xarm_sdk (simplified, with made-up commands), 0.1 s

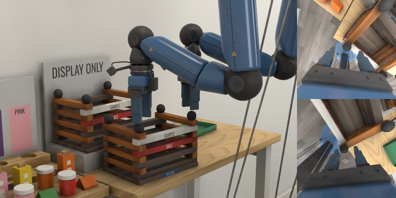R 318 40 1007, 0 1 -100, 91 -41 0, 46. L 323 264 1008, 0 0 -100, 40 -92 0, 70. Base. Camera -595 1233 1323, 66 -72 -19, -74 -68 -1
right.set_servo_cartesian([317.8, 39.9, 1007.4, -179.9, -0.3, 65.5])
right.set_gripper_position(413)
left.set_servo_cartesian([322.9, 264.3, 1008.2, -180.0, 0.1, 23.7])
left.set_gripper_position(637)
base.move(0.0, 0.0, 0.0)

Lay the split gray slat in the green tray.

right.set_servo_cartesian([352.1, 26.4, 1009.2, -179.9, -0.3, 83.0])
left.set_servo_cartesian([289.2, 251.0, 1014.9, -179.9, 0.2, 23.7])
